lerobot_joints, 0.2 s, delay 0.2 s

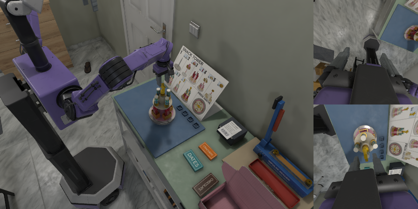R joints 157 33 17 99 -16 -82 -38, 505 -304 297, 1 -1 -100, 99 -14 1, 40. L joints 157 34 55 78 16 -144 93, 443 226 543, 0 0 -100, 0 -100 0, 94. Torso joints 788. Base. Camera -56 -882 1056, 43 48 -76, 74 -67 0
{"right_j1.pos": 156.7, "right_j2.pos": 33.2, "right_j3.pos": 17.2, "right_j4.pos": 98.7, "right_j5.pos": -16.4, "right_j6.pos": -82.4, "right_j7.pos": -37.9, "right_grip.pos": 43, "left_j1.pos": 157.0, "left_j2.pos": 34.1, "left_j3.pos": 55.3, "left_j4.pos": 77.7, "left_j5.pos": 16.0, "left_j6.pos": -144.3, "left_j7.pos": 93.1, "left_grip.pos": 100, "t1.pos": 788.1, "forward.pos": 0.0, "left.pos": 0.0, "turn_left.pos": 0.0}

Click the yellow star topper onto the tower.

{"right_j1.pos": 167.0, "right_j2.pos": 31.0, "right_j3.pos": 18.0, "right_j4.pos": 95.3, "right_j5.pos": -4.0, "right_j6.pos": -98.7, "right_j7.pos": -33.5, "right_grip.pos": 43, "left_j1.pos": 157.1, "left_j2.pos": 34.0, "left_j3.pos": 55.3, "left_j4.pos": 77.7, "left_j5.pos": 16.0, "left_j6.pos": -144.4, "left_j7.pos": 93.1, "left_grip.pos": 100, "t1.pos": 787.9, "forward.pos": 0.0, "left.pos": 0.1, "turn_left.pos": 0.0}
